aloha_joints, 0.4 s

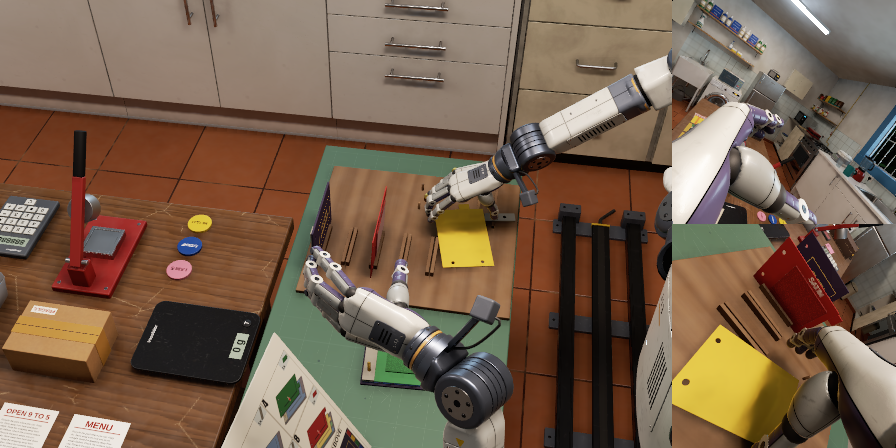R joints 35 102 -69 111 64 -16 15, 427 -511 65, 10 -14 -98, 97 25 6, 96, tips 15 -18 120, 21 111 121, 4 112 122, -12 113 119, -28 110 99. L joints 45 14 -18 131 26 -66 88, 531 29 487, 38 -92 -11, -88 -33 -34, 96, tips 15 12 123, 21 -106 124, 4 -106 125, -13 -107 122, -28 -104 102. Torso joints 687. Base. Camera 378 761 1304, 17 -69 -71, -98 -20 -4
[0.789, 0.248, -0.321, 2.284, 0.449, -1.155, 1.531, 1.00, 0.015, 0.012, 0.123, 0.021, -0.106, 0.124, 0.004, -0.106, 0.125, -0.013, -0.107, 0.122, -0.028, -0.104, 0.102, 0.618, 1.772, -1.201, 1.943, 1.113, -0.281, 0.267, 1.00, 0.015, -0.018, 0.120, 0.021, 0.111, 0.121, 0.004, 0.112, 0.122, -0.012, 0.113, 0.119, -0.028, 0.110, 0.099, 0.687, 0.000, 0.000, 0.000]

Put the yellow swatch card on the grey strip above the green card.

[0.788, 0.248, -0.321, 2.283, 0.448, -1.154, 1.530, 1.00, 0.015, 0.012, 0.123, 0.021, -0.106, 0.124, 0.004, -0.106, 0.125, -0.013, -0.107, 0.122, -0.028, -0.104, 0.102, 0.611, 1.769, -1.202, 1.934, 1.112, -0.274, 0.264, 1.00, 0.015, -0.018, 0.121, 0.021, 0.112, 0.121, 0.004, 0.112, 0.123, -0.013, 0.113, 0.118, -0.028, 0.109, 0.099, 0.688, 0.000, 0.000, 0.000]
